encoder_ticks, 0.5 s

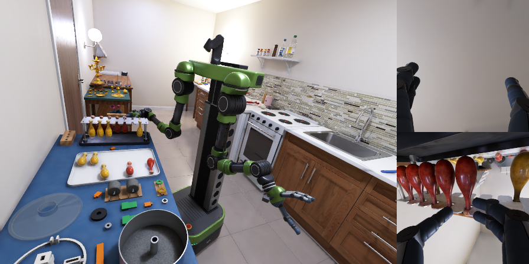R joints 80 2 103 88 -83 -165, 360 -506 123, 73 68 0, -68 73 -1, 30, tips 0 -24 145, 12 23 146, -12 23 146. L joints 78 -8 131 1 -69 -1, 192 730 168, 22 97 8, 2 8 -100, 126, tips 0 75 145, 12 -74 147, -12 -74 147. Torso joints 500. Base. Camera 864 795 652, -65 -66 -39, -75 65 15
2958,2072,3225,3054,1101,171,30,0,-24,145,12,23,146,-12,23,146,2936,1959,3538,2055,1267,2042,126,0,75,145,12,-74,147,-12,-74,147,500,0,0,2048

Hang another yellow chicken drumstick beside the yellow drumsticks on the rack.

2960,2074,3227,3054,1099,174,30,0,-24,145,12,23,146,-12,22,146,2936,1961,3540,2055,1262,2042,126,0,75,145,12,-74,147,-12,-74,147,509,0,0,2048
